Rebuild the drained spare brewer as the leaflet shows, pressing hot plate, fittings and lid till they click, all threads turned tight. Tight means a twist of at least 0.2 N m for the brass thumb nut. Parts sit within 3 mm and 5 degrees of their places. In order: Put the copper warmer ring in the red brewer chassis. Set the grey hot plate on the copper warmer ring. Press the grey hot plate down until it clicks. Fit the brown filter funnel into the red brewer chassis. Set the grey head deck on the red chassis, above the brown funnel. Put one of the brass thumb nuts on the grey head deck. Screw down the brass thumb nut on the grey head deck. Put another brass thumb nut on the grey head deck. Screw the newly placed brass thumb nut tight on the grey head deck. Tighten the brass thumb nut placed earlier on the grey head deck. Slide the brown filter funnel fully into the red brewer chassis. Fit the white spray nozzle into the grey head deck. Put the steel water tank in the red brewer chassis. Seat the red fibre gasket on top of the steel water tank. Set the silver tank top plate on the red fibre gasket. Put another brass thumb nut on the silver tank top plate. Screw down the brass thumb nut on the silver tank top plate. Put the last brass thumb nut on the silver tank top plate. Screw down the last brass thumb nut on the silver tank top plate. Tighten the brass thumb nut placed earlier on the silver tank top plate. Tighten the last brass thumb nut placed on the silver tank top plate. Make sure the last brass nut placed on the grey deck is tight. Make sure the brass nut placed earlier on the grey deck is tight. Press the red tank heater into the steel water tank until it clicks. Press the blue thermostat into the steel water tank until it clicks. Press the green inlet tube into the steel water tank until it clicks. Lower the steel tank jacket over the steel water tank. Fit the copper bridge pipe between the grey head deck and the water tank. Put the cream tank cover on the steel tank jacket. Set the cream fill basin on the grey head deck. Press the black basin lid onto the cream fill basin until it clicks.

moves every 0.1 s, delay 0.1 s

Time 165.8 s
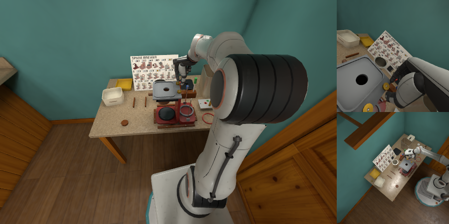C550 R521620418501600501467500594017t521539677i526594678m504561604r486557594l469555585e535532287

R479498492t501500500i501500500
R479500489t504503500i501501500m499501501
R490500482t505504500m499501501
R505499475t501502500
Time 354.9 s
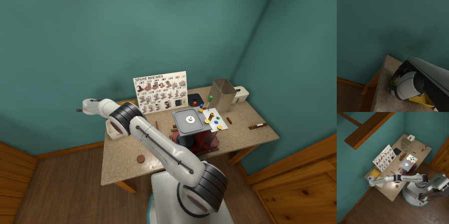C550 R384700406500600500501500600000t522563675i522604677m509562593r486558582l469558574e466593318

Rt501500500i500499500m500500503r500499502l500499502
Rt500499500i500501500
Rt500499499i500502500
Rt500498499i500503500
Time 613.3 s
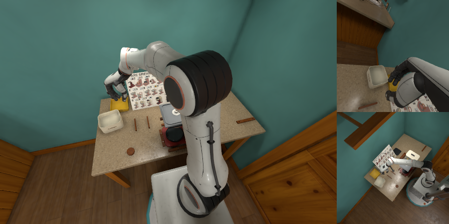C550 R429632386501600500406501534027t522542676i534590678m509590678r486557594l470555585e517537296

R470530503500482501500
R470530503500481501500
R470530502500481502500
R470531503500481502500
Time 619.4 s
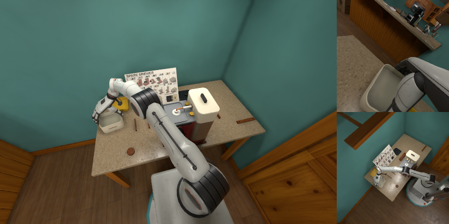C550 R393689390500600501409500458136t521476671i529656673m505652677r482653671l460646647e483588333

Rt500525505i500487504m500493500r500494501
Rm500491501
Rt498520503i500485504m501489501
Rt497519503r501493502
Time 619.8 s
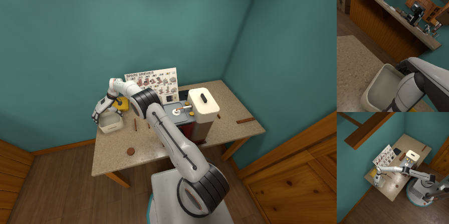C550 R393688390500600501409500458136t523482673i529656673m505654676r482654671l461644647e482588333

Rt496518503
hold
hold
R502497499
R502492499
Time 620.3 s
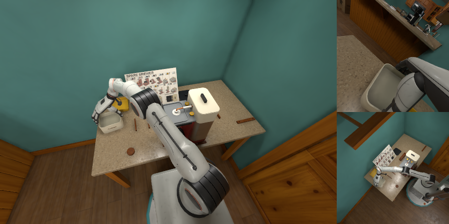C550 R393688390500600501409501458136t523482673i530656673m506654676r482654671l461644647e482588333

R501482500t495518503r501492502
R500471500
R501460500
R501454499
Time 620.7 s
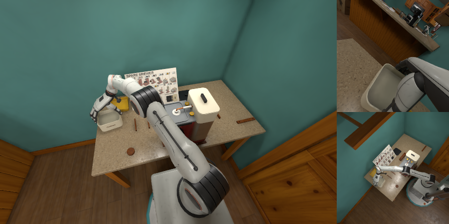C550 R393682389500600501409500458136t522481673i530655673m506654676r482654671l461644647e483585332

R501450499
R501450499
R501452499
R502457499t495517503i500485505
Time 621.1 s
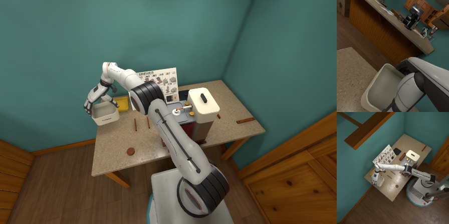C550 R393659389499600501409500458136t522481673i530655673m506654676r482654671l461644647e486577329

R501468499
R501480499
R501491499
hold
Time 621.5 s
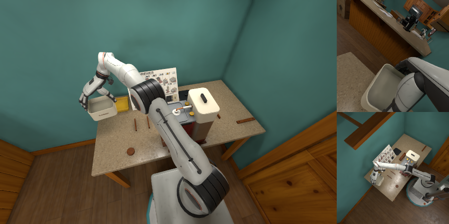C550 R393648389500600501409500458136t521481673i530655673m506654676r483654671l461644647e487574328

hold
hold
hold
B499494500
B496483500
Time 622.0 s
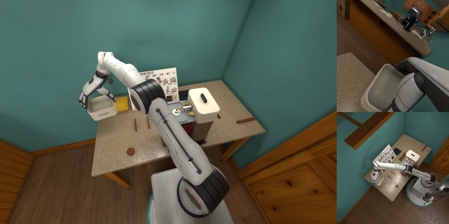C550 R393647389500600501409500458136t521481673i530655673m506654676r483654671l461644647e487574328

Rt497517503 B493471500
R504496499 B491461500
B489452500
B487445500
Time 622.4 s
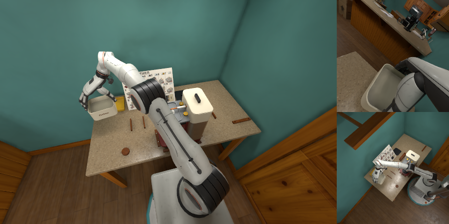C550 R394647389500600501409500458136t521481673i530655673m506654676r483654671l461644647e487574328

B486440500
B485437500
Rt497516503i499484505m501488502r500491502 B485437501
B486438501
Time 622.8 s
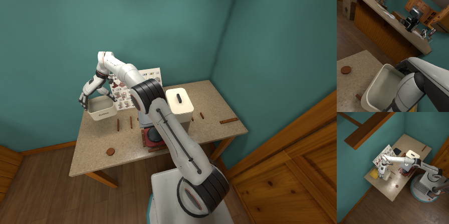C550 R393647389500600501409500458136t521481673i530655673m506654676r483654671l461644647e487574328

B487442500
B488449500
B490458500
B492468500
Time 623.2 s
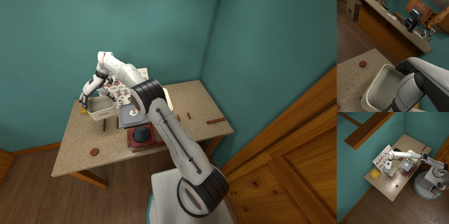C550 R393647389499600500409500459136t521480673i530655673m506653676r482653671l461644647e486574328

B495479500
R500499499 B498490500
hold
hold
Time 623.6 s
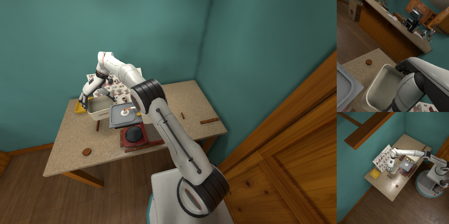C550 R393647389499600501409500459136t521480673i530655673m506653676r482653671l461644647e486574328

hold
Rt498516502r501493502
hold
hold
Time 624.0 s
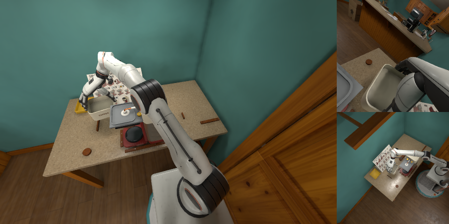C550 R393647389500600501409500458136t522480673i530655673m506653676r482653671l461644647e487574328

hold
R502495501500502500500i499483505r501491502
R502491503500505500500
R502484505500508500500
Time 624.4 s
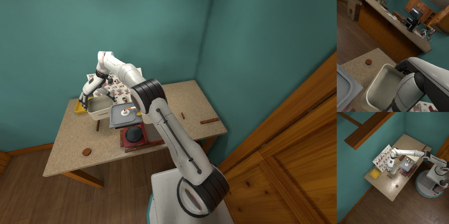C550 R393646390500600500408500460136t523481673i530655673m506654676r483653671l461644647e487574328

R503478508500512500500
R503472511501516500500t495515503
R504470513501518500500
R503468513500518500500
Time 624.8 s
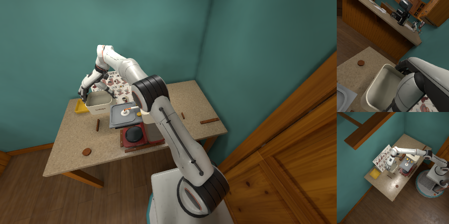C550 R394637394500600500402500480136t522480673i530654674m506653677r483653671l461644647e489569326

R504468513500518500500
R504468513501518500500
R504467514501518500500
R503468513501518500500
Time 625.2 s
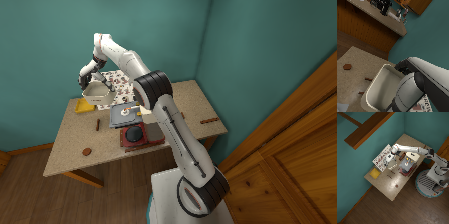C550 R395624400500600499400500508136t521479673i530654674m506653677r483652671l461644647e492563322

R503469513501518500500
R505470512501519500500
R507473510501519500500
R511479507501518500500
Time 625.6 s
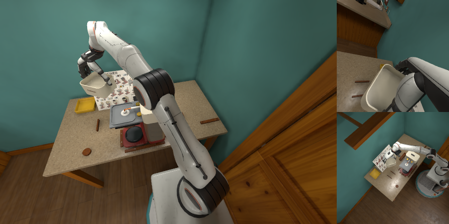C550 R396611406500600499407501536136t521479673i530654674m506653677r483652671l461644647e494560320

R515485503501518500500
R520492499501518500500
R523496495501518499500
R526498490500518499500
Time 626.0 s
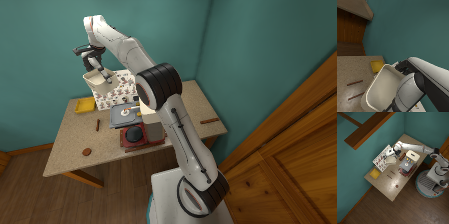C550 R403606407499600500420500561136t521479673i530654674m506653677r483652671l461644647e498552314

R528499484500518499500
R530499478501518499500t498517503i499485504
R531499471500518499500
R530499466500516499500
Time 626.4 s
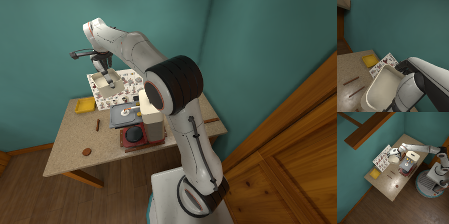C550 R415606401499600500441499580136t522480673i530654674m506653677r483653671l461644647e507541301

R530499462500515498500
R529499458499514498500
R528500455499512498500
R527501452499511498500
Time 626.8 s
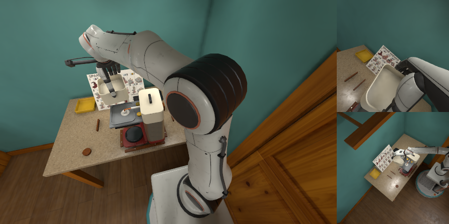C550 R427606385498600500461499592136t522480673i530654673m506653677r483653671l461644647e518533286

R525501453499509498500
R521504460499507498500
R517507468498506498500
R512508479498504498500
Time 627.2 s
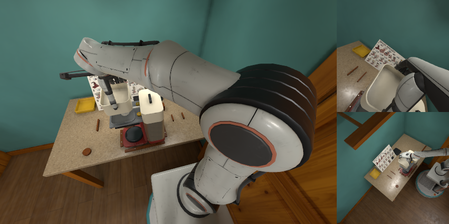C550 R436607367498600501474498596136t523480673i530654673m506653676r483653671l461644647e530530273

R507507489
R503505495t495516502i500485504
hold
hold
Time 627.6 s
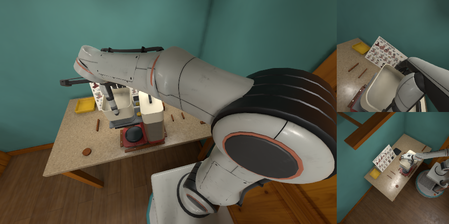C550 R438610363500600500476500597136t522480673i530654673m506653676r483653671l461644647e533530270

R502499499
hold
R502501499
R502504498499499501500
R502509498499498501500
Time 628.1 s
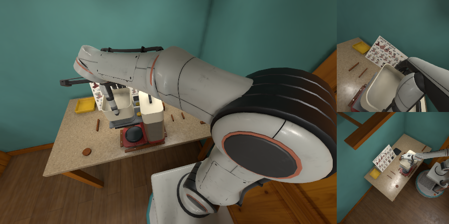C550 R438610362500600500476500597136t522481673i530655673m506654676r483653671l461644647e533530270

R503514499500498501500
R502514499
R502509499
R501504499
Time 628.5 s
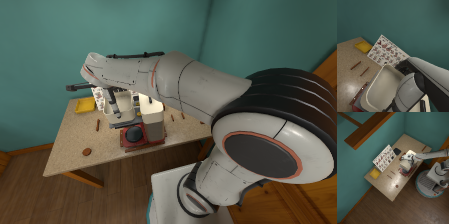C550 R439616362499600499473501596136t522481673i530655673m506653676r483653671l461644647e533530270

hold
hold
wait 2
R501501500
R501503501501500500500
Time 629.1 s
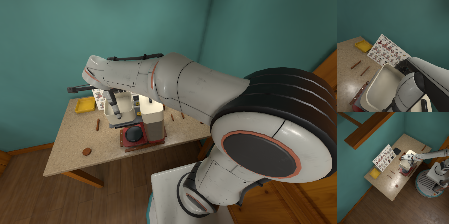C550 R438617362499600499474501596136t522481673i530655673m506653676r483653671l461644647e533530270

R501504501
R501504500
R501504500
R501504500
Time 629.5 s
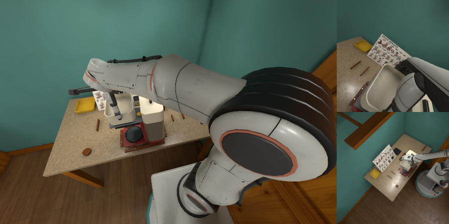C550 R438619362499600500474500596136t522481673i530655673m506653676r483653671l461644647e532530271

R502503499
R502502499
R501499500
hold
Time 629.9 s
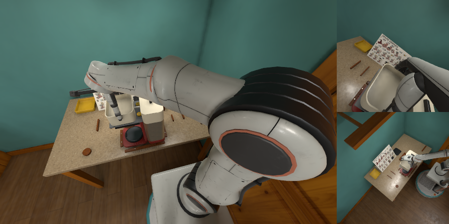C550 R438620362499600500473499596136t522481673i530655673m506653676r483653671l461644647e532530271

hold
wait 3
Rt497509502i500492503m500494501r500495501l500501499
Rt500501500i500499500m500499500r500499500l500501500
Rt500499499i500501499m500501499r500501500
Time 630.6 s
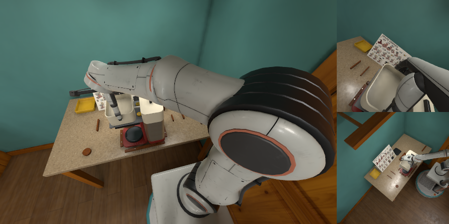C550 R438620362499600500473500596136t522481673i530655673m506654676r483653671l461644648e532530271

Rt500499499i500501499m500502499r500502499l500503498
Rt499499499i500502499m500502499r500502499l500502499
Rt500498498i500502498m500502498r500503498
Rt499493495i500508494m500509493r500510493l500509494
